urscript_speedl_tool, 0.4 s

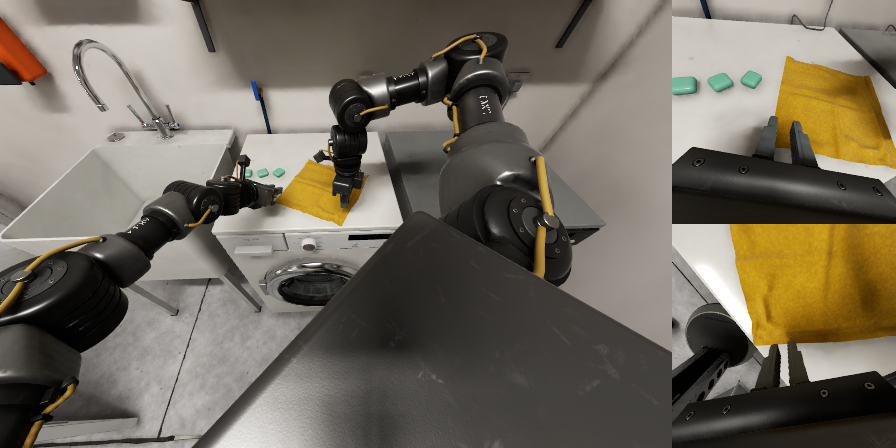R 28 498 474, 0 100 1, 29 -1 96, 12. L -193 495 526, 34 58 74, 91 0 -41, 19. Camera 555, 0 79 61, 100 0 0

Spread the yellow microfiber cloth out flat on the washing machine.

speedl(in_tool([-0.018, 0.186, 0.020, 0.00, -0.01, -0.62]), a=5) # right
rq_move(221) # right
speedl(in_tool([0.000, 0.000, 0.000, 0.00, 0.00, 0.00]), a=5) # left
rq_move(211) # left
